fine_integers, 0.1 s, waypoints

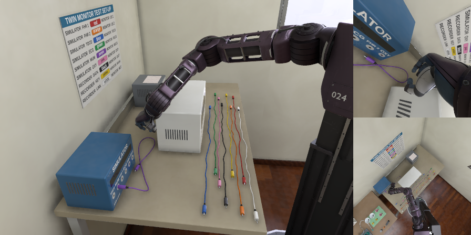R 402 -553 150, -31 -14 -94, 42 -91 0, 9, tips 14 24 90, 15 55 91, 5 37 63, -8 33 55, -17 32 50. Base. Camera 782 173 666, -51 -71 -49, -80 60 -4
40210,-55310,15015,29553,6503,-5242,902,1434,2428,9048,1461,5524,9144,523,3658,6271,-826,3337,5542,-1743,3243,4980,0,0,0

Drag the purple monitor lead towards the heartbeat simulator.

39061,-57499,8768,29484,6624,-5202,915,1432,2424,9049,1454,5477,9233,518,3749,6243,-840,3350,5440,-1752,3253,4905,43,65,-1
